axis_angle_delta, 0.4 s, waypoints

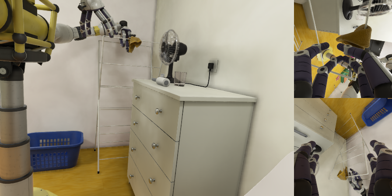R 417 272 1259, 26 39 -88, -84 54 0, 202, tips 29 -117 235, 29 116 235, -29 116 235, -29 -116 235. L 611 750 1248, 13 -76 -63, 13 -62 78, 29, tips 30 -10 224, 29 -65 235, -29 -9 236, -29 9 236. Camera 595 -1081 1067, 13 98 -17, 99 -12 8

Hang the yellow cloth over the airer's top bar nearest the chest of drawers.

right position: 0.0 0.0 0.0; thumb: 0.0 0.0 0.0; index: 0.0 0.0 0.0; middle: 0.0 0.0 0.0; ring: 0.0 0.0 0.0
left position: -0.7 3.1 2.6; rotation: 0.96 -0.04 0.27 10.5; thumb: -0.1 0.0 0.0; index: 0.0 0.0 0.0; middle: 0.0 3.6 -1.9; ring: 0.0 -3.7 -1.9
